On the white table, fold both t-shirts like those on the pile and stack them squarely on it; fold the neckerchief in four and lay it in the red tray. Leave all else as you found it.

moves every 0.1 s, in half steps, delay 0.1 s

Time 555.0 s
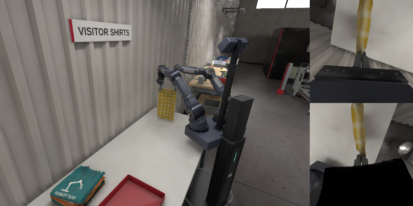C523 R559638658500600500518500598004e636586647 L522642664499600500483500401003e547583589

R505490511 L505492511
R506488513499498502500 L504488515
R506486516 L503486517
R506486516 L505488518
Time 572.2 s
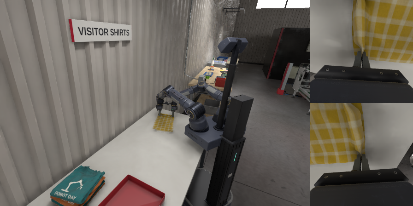C523 R561720673500600500517500598003e630625664 L523721676500600499482499402003e540624609

L503504499494498501500
L501504498
L502504497497500501500
hold
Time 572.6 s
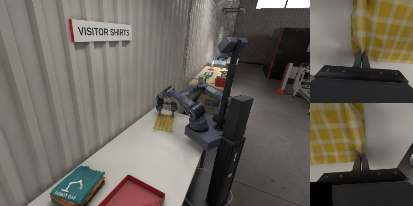C523 R561720673500600500517500598003e630625664 L523722676500600496483496402003e541626611

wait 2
L501498498
L501500498
L501502498
L501504498
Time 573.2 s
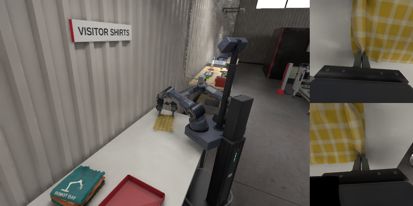C523 R561720673500600500517500598003e630625664 L523723676500600496483496402003e541627611

L501504498
L501504498
hold
L502504497
hold
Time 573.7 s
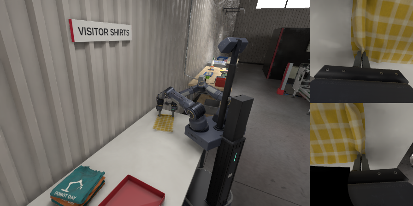C523 R561720673500600500517500598003e630625664 L523723676500600496483496402003e541627611

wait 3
L501504498500500500510
L503502502
L504502505500500500515
L506502506
L504502505500500500515
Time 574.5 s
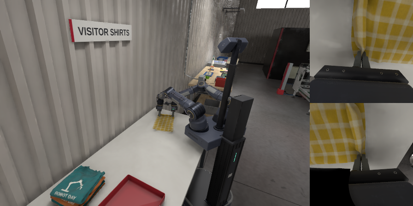C523 R561720673500600500517500598003e630625664 L523723677500600496483496402015e542629612

L504502505
L504502505500500500505
L505504503
L503504502499500502505
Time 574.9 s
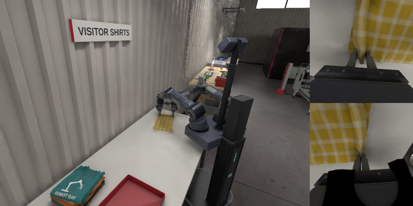C523 R561720673500600500517500598003e630625664 L524723678500600496483496401027e543630612

L503502502
L503504502498502499506
L503504502
L503504502500500500505
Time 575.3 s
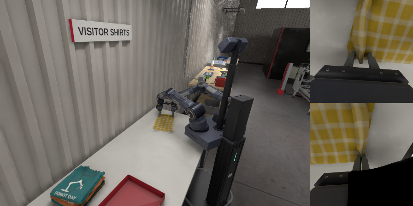C523 R561720673500600500517500598003e630625664 L524723680500600496482496402038e544632613

L505504503
L503504502499500502505
L503504502
L503504502498500499506
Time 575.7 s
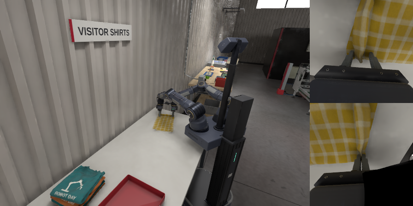C523 R561720673500600500517500598003e630625664 L524723681499600496483496402047e545633614

L503504502
L503504502
hold
hold
